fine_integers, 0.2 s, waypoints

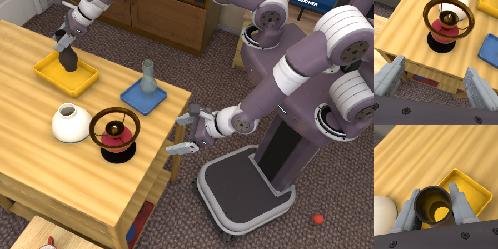R 667 -520 972, 72 -11 -69, -15 -99 0, 42. L 462 5 993, 56 -48 -68, -64 -76 0, 94. Base. Camera 718 433 1752, -32 -48 -81, -89 45 8
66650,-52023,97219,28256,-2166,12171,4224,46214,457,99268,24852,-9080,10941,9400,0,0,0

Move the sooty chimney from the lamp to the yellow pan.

66841,-52715,95865,28161,-2240,12197,3232,46201,486,99240,24845,-9065,10958,9400,12,-3,5
